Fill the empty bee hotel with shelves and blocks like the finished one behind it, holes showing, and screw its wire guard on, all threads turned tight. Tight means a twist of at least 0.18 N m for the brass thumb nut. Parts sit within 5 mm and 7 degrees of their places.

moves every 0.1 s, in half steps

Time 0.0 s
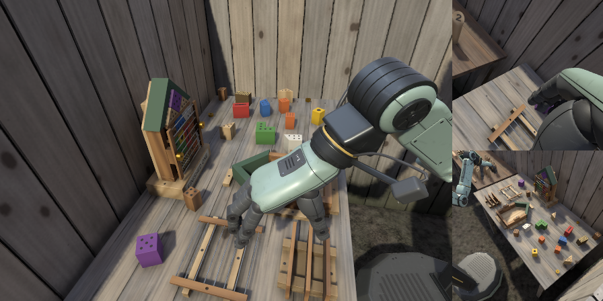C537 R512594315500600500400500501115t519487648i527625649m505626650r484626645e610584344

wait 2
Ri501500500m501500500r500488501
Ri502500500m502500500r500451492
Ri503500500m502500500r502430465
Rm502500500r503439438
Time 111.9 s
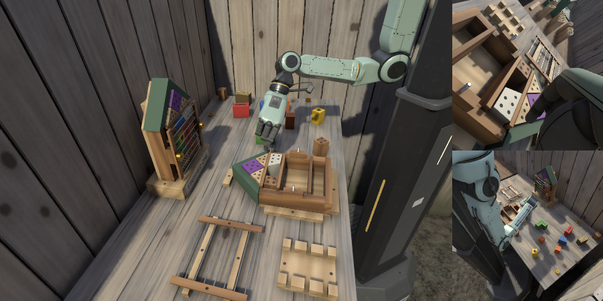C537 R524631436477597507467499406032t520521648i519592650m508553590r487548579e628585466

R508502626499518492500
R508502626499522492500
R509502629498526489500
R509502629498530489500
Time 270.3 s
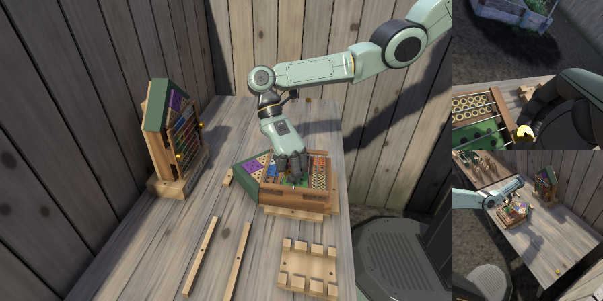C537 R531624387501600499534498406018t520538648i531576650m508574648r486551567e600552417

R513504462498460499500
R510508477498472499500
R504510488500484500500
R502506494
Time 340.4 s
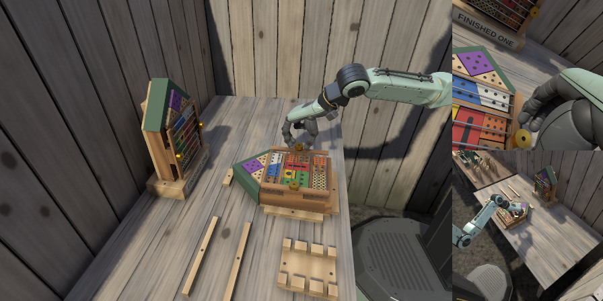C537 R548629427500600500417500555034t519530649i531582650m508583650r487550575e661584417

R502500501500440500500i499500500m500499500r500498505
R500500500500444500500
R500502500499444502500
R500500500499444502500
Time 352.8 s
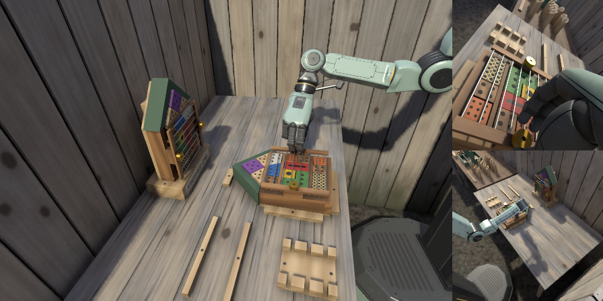C537 R548630427500600501455501411033t519530649i531582650m508582650r487549580e639578429

R500508500500412497500t500507500i500493500m500493500
R500508500500424497500t500510500i500495500
R500504500500460497500t500501500i500495500m500495500
R501500498t500501500i500499500m500499500
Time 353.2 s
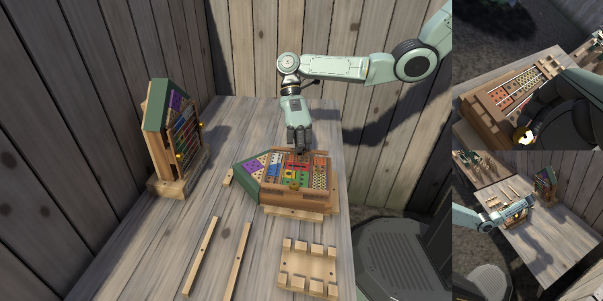C537 R548631427500600500503500400022t520535649i531577650m508576650r487549580e624570433

R502500497500498500500t500505498i500498499m500499499r500500499
Rt501511497i499496498m500497498r500500496
Rt501514496i499495498m500495498
R500500500501516498500r500500496
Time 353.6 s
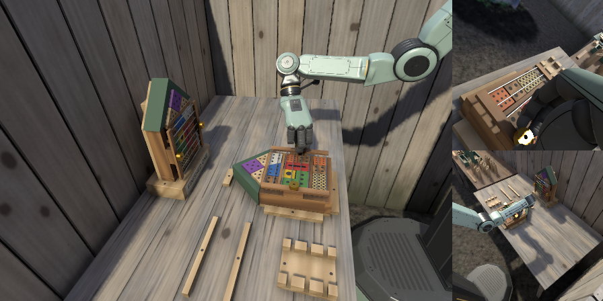C537 R548631427500600500505500400020t519535648i530574649m508574649r487549577e623570433

R498500499503552500500r500500497
R500500497502580501500i500495499r500500497
R501500498500588503500r500500497
R500500497500586503500r500501497
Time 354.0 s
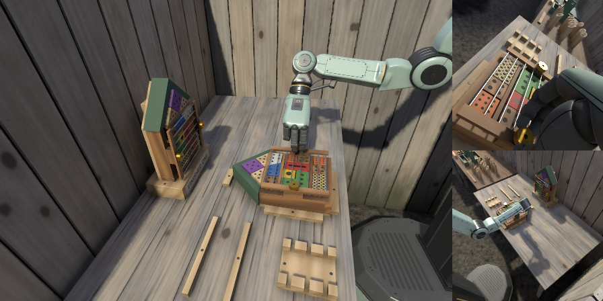C537 R548631427501600501456501410019t519536648i531574649m508574649r487549573e638577430

R498500499500582500500
R498500499500578500500r500501497
R500500497502574501500
R501500498503570502500t503512497r500501497
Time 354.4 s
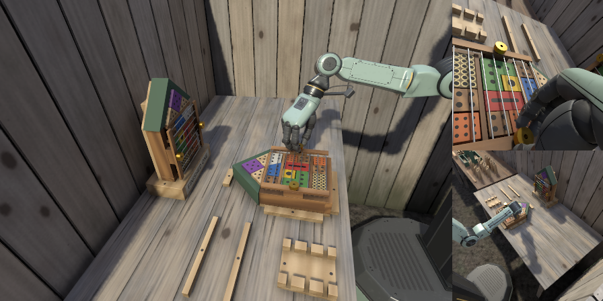C537 R548631427501600500413501450019t518535648i531573649m508574649r487550570e653582424

R500500500502566501500
R498500499502562501500
R498500499502558501500
R500500500502558501500
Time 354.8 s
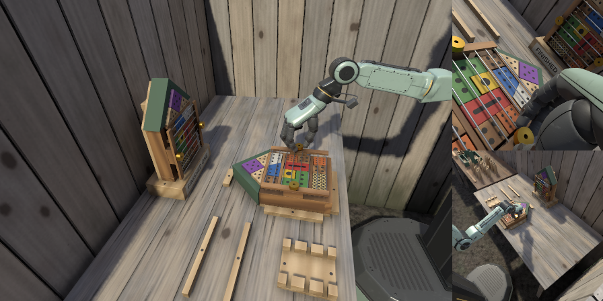C537 R548631427501600500400501495019t519535648i531574649m508574649r487551568e662584420

R500500500502558501500
R498500499502558501500
R498500499503558500500
R500500500503558500500
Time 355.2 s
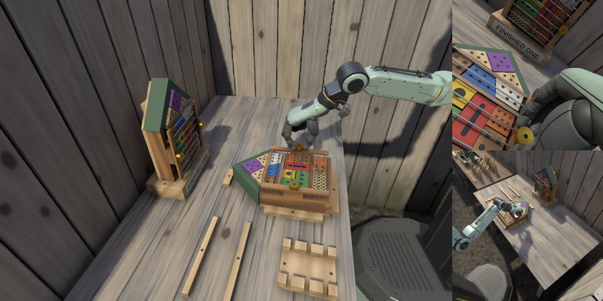C537 R548631427500600500408500538019t519536648i531574649m508574649r487551568e663584418

R500500500500560500500
R500500500500564500500
R500500500501568498500
R498500499501574498500
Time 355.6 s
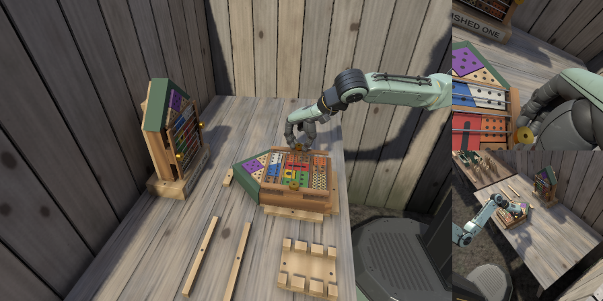C537 R548631427500600500431500573019t519536648i531574649m508574649r487551568e656583416

R498500499501578498500
R500500500501580498500
R500500500501584498500
R500500500501572498500t501506499i499497499m500497499
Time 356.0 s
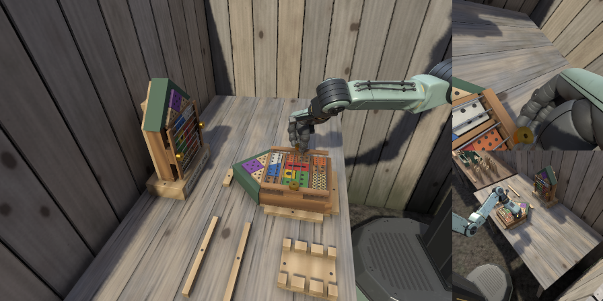C537 R548631427499600501492499600019t519536648i531574649m508574649r487551568e639578412

R500500500500548497500t499500500i500499500m500499500
R500496500498504499500t500499500i500501500m500501500
R500492500498454499500
R501490498500424500500t501499500i500501500m500501500
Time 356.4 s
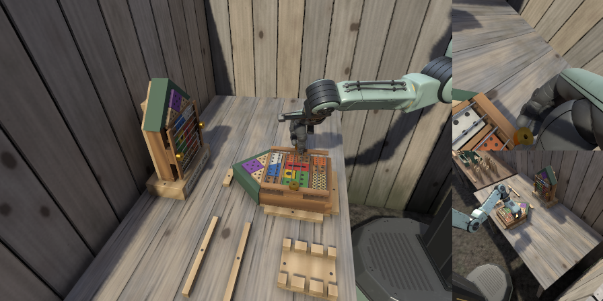C537 R548631427501600500497500600022t519534649i531576650m509576650r487551568e637578411

R503494500500418500500i500501500m500501500
R500498500500418500500t500496500i500505500m500505500
R497500500499422502500i500505500
R500500500499426502500m500504500r500500501
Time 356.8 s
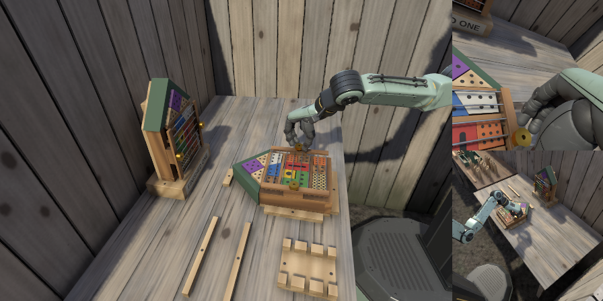C537 R548630427501600500440500580029t519531649i531580650m509580650r487551568e654582415

R502500501499430502500m500502500r500498506
R502500501499434502500r500497508
R500500500499438502500i499501500r500498508
R500500500499442502500r500500506
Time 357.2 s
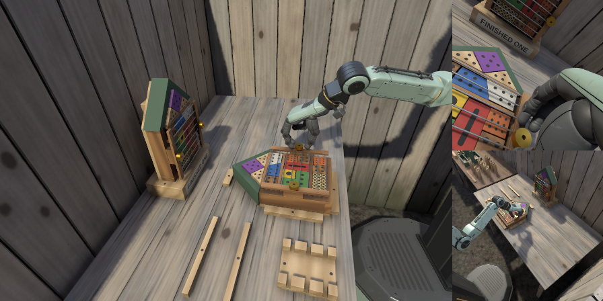C537 R548630427501600501409501541032t519530648i531581650m509582650r487548575e662584418

R500500500499444502500
R500500500499444502500r500500502
R500500500500444500500r500500501
R500500500500444500500r500500501
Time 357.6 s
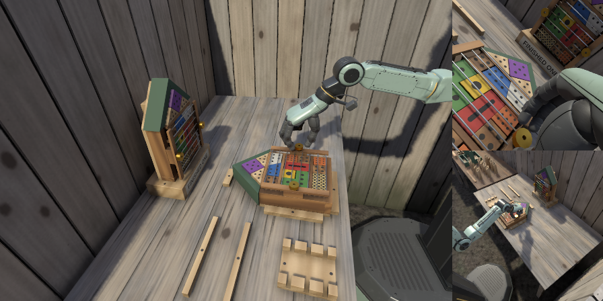C537 R548630427501600501400501499032t519530648i530582650m509582650r487548579e662584420

R499500502498442499500
R499500502498438499500
R499500502500436500500
R500500500500432500500
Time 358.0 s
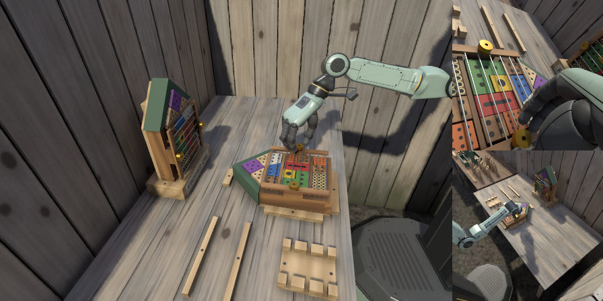C537 R548630427500600501411501454032t519530648i530582650m509582650r487548580e655583423

R500500500498428499500
R500500500498422499500
R500500500500418497500
R499502502500414497500t500503500i500497500m500496500
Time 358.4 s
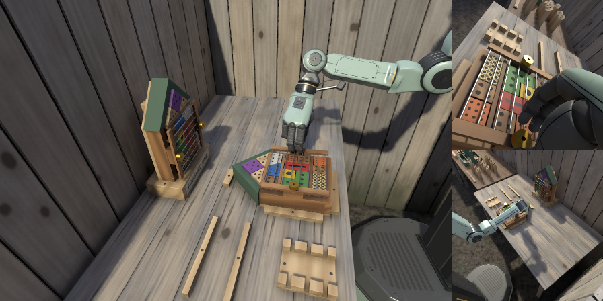C537 R548630427499600501445500417032t519530648i530582650m509582650r487548580e640578429

R499508502500412497500t500507500i500493500m500493500
R500508500500428497500t500510500i500490500m500495500
R501504498500464497500t500501500i500495500m500495500
Rt500498500i500496500m500495500
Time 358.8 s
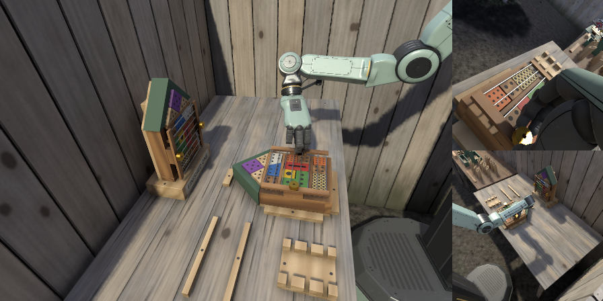C537 R548631427500600500499500400022t519535649i531575650m509576650r487548580e625571433

Rt501505498i500499499m499498499r500500499
Rt501511497i500497498m499498498r500500497
Rt502516496i499496498m499497498r500500496
R500500500500504500500t502514497
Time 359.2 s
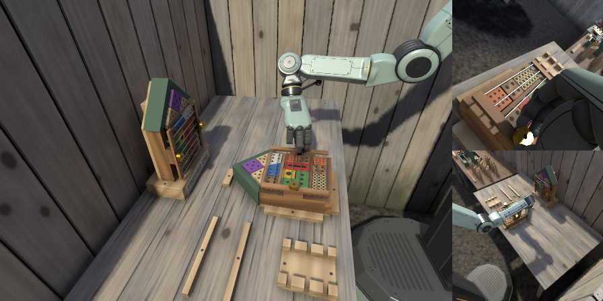C537 R548631427501600500499500400019t519535648i531574649m508573649r487549577e625571433

R500500500502534501500i499495499r500500497
R501500498502572501500t502512497r500500497
R503500500502588501500t502511497r500500497
R501500498500588500500r500501497
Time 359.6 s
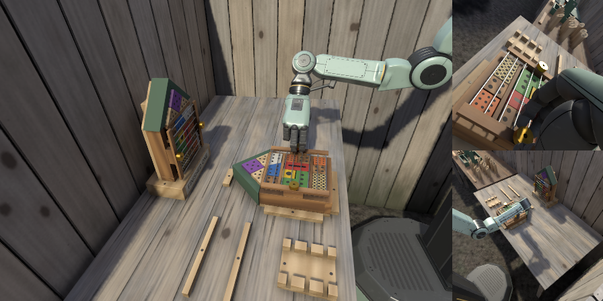C537 R548631427501600501457501410019t518537648i531575650m507574649r487549573e638577430

R501500498500584500500r500501497
R501500498500580503500
R501500498500574503500i499494498r500501497
R501500498502568501500
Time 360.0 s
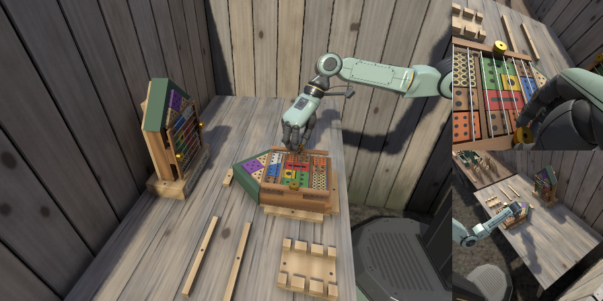C537 R548631427501600500417501445019t518536648i531575650m507574649r487550570e654582424

R498500499502564501500
R498500499502560501500r499501498
R500498500502558501500
R500498500502558501500
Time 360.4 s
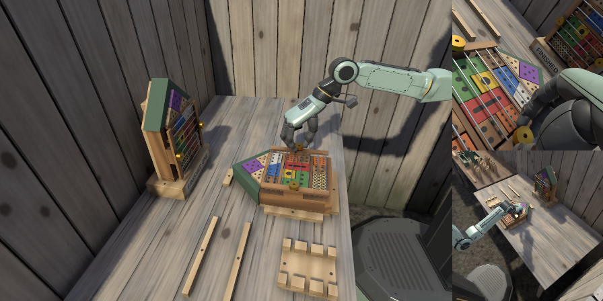C537 R548631427501600500400501495019t519536648i531575649m507573649r486551567e662584420

R498500499502556501500
R498500499502556501500
R500498500502556501500
R498500499502558501500
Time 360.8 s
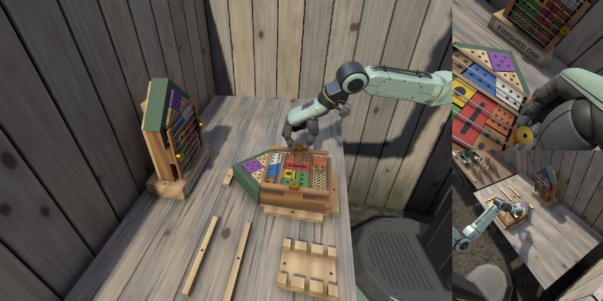C537 R548631427500600500405500532019t519536648i531575649m507573649r486551567e663584418

R498500499500560500500
R498498499500562500500
R498500499501566498500
R497500500501570498500
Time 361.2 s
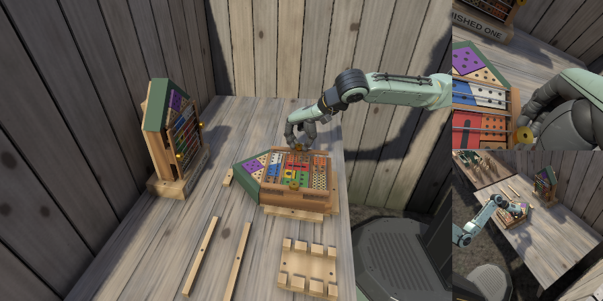C537 R548631427500600500434500576019t518536648i531575649m507573649r486551567e656583416

R497500500501574498500
R500498500501580498500
R499498502501584498500
R497500500501578498500t502507498i499496499m500498499
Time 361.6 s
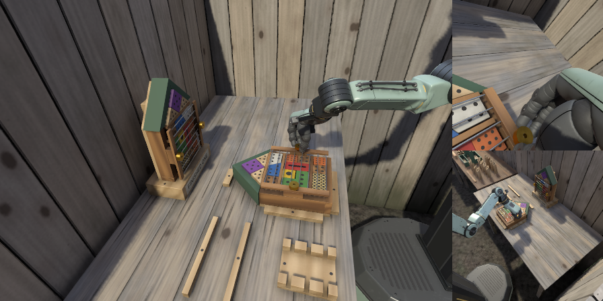C537 R548631427500600501488499599019t518536648i531575649m507573649r486551567e641579412

R499498502498554499500t500502500i500499500m500499500
R499496502498520499500t500499500i500501500m500501500
R499494502500470497500
R500490500500432497500t501500500i500501500m500501500
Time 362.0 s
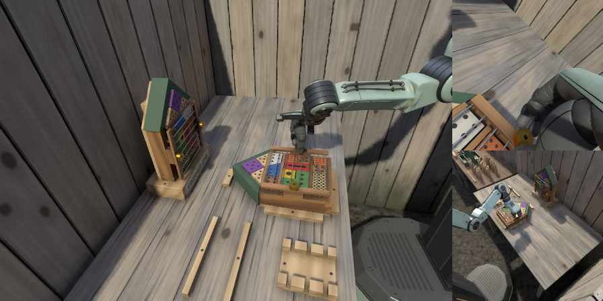C537 R548631427500600501502499600022t518534648i531575649m507575649r486551567e636577411

R503494500498418499500t501500500i500502500m500501500
R503498500499418502500t501497500i500504500m500504500
R502500501499422502500t500496500i500504500m500505500
R500502500500426500500i500503500r500500501
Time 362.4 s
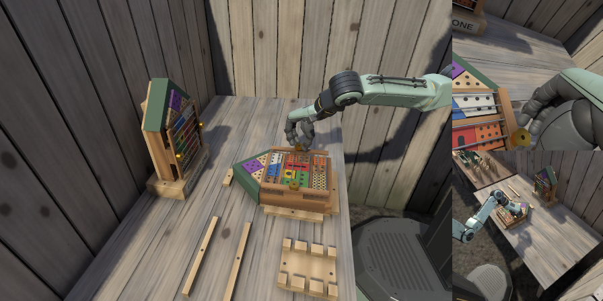C537 R548630427501600500444500583028t519532648i531579649m507578649r486551567e653582415

R500502500500430500500t500499500i500502500m500503500r500498506
R500500500499434502500i500502500r501497508
R502500501499438502500t501500500m501502500r501497508
R502500501499440502500r501499507
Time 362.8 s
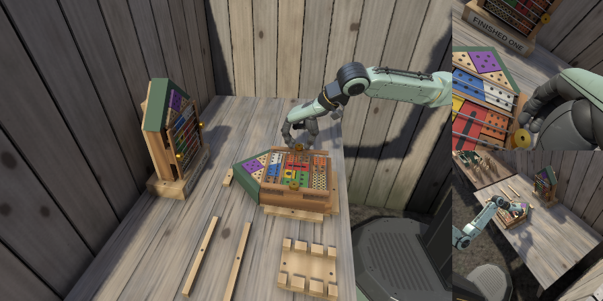C537 R548630427501600501411500546031t519531648i531581650m508581649r487548575e662584418

R500502500497442500500t501499500
R500500500498444499500
R500500500500444500500
R500500500499442502500r500500501
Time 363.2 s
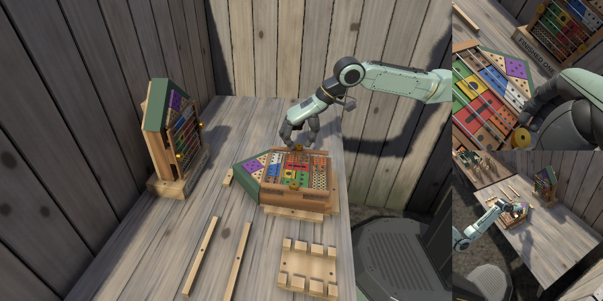C537 R548630427500600501400500503033t519530648i531582650m508582649r487548579e663584419

R500500500498440499500
R500500500498440499500
R500502500498438499500
R500502500498434499500
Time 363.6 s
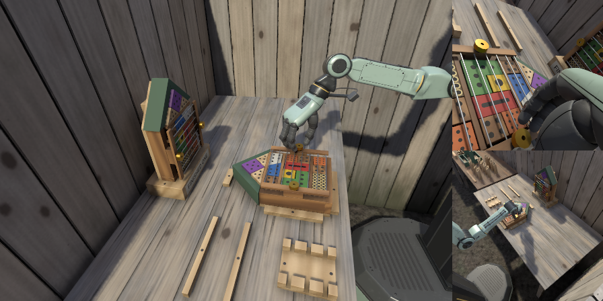C537 R548630427500600501409501458033t519530648i531582650m508582649r487548580e656583423

R499500502500430500500
R499498502500424500500
R500498500500420497500
R500502500500416497500t500503500i500498500m500497500
